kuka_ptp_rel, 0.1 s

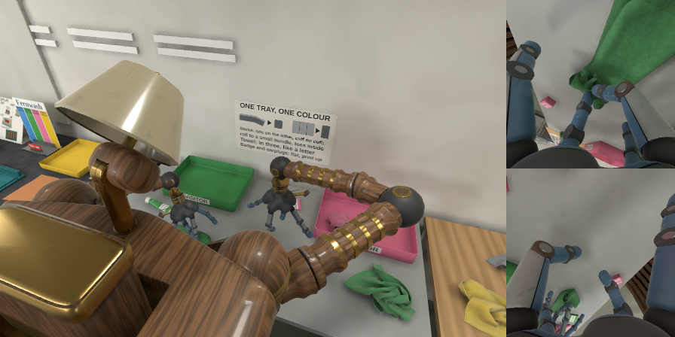R joints 47 100 -98 119 94 -78 -94, 588 -164 998, 0 0 -100, -97 26 0, 52, tips 0 -36 179, 144 0 160, 0 36 179, -144 0 159. L joints 68 73 -104 117 93 -73 -67, 511 201 853, -18 -42 -89, 36 81 -46, 0, tips 0 17 178, 116 0 177, 1 -4 181, -115 0 177. Torso joints 318. Base. Camera -244 -368 1908, 75 28 -60, 35 -94 -1

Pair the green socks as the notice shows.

R: GRIP(53.0)
L: PTP_REL {A1 0.45, A2 -0.41, A3 -0.05, A4 -0.53, A5 0.42, A6 0.14, A7 -0.18}
L: GRIP(0.0)
